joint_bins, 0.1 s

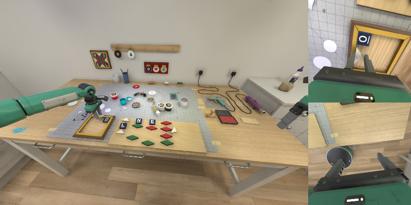R joints 100 90 -76 113 -80 113 -155, 408 -525 262, 0 0 -100, 0 -100 0, 110. L joints 92 56 -102 85 -88 80 115, 644 409 49, 0 0 -100, -100 7 0, 28. Torso joints 621. Base. Camera 141 2 563, 79 3 -61, 3 -100 0

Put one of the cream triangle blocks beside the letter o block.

128 128 128 128 128 128 128 255 127 128 128 128 128 127 128 54 128 128 128 128
